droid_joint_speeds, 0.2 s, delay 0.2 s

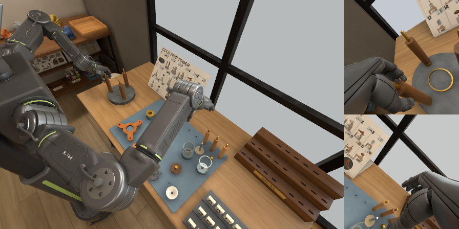R joints 129 80 -116 98 -93 66 -162, 520 -443 334, 0 0 -100, 100 0 0, 81, tips 13 -10 103, 18 89 104, 3 90 105, -11 90 102, -24 88 86. L joints 106 55 -128 138 41 -81 117, 420 212 148, 0 -1 -100, -91 -41 1, 32, tips 13 -17 104, 20 -62 105, 5 -62 105, -9 -34 55, -18 -33 50. Torso joints 751. Base. Camera 168 -658 820, 44 44 -78, 74 -67 3

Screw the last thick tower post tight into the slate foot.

[0.00, 0.00, 0.00, -0.01, 0.00, 0.00, 0.00, 0.00, 0.000, 0.000, 0.000, 0.000, 0.000, 0.000, 0.000, 0.000, 0.000, 0.000, 0.000, 0.000, 0.000, 0.000, 0.000, 0.02, -0.03, 0.01, -0.02, 0.07, -0.01, -0.01, 0.60, 0.000, 0.000, 0.000, 0.000, 0.000, 0.000, 0.000, 0.000, 0.000, 0.000, 0.000, 0.000, 0.000, 0.000, 0.000, 0.000, 0.000, 0.000, 0.00]
